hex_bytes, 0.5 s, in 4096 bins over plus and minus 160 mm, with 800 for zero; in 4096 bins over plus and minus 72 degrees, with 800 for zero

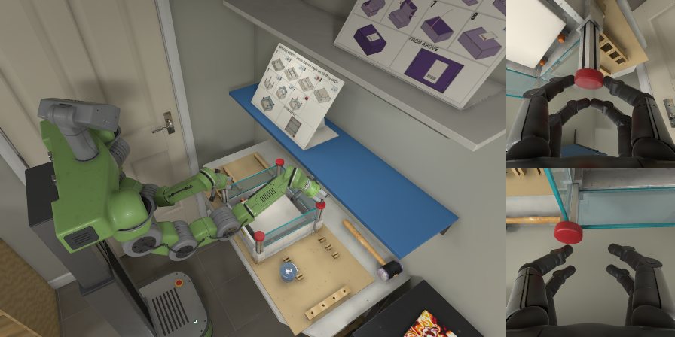R 291 1012 880, 57 74 34, -51 0 86, 52, tips 18 -33 147, 18 34 147, -18 34 147, -18 -34 146. L -141 1033 966, 17 74 65, -96 0 26, 38, tips 19 24 147, 18 -30 147, -18 -8 141, -18 7 141. Base. Camera 1240, 0 70 71, 100 0 0

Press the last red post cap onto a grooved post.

8008008008008008009858008008008008008008008008008008008008137FF813800800800D087FB8438158007988278007A682180085C821800800800
